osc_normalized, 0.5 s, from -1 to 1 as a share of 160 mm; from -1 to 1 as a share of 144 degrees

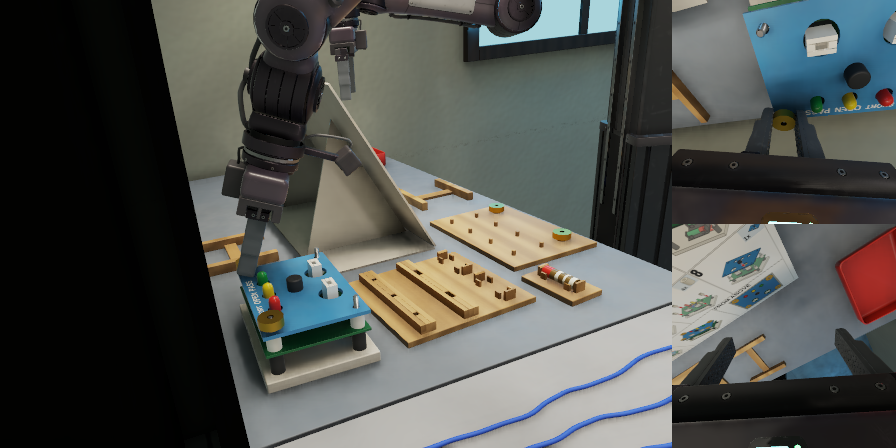R 429 -111 212, 0 0 -100, 0 -100 0, 110. L 517 413 80, 33 6 -94, -18 98 0, 23. Base. Camera 334 938 322, 13 -93 -36, -99 -10 -9

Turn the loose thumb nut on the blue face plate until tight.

[0.000, 0.000, 0.000, 0.000, 0.000, 0.000, -1.00, 0.008, 0.017, 0.001, -0.002, 0.000, -0.379, 0.40, 0.000, 0.000, 0.000]
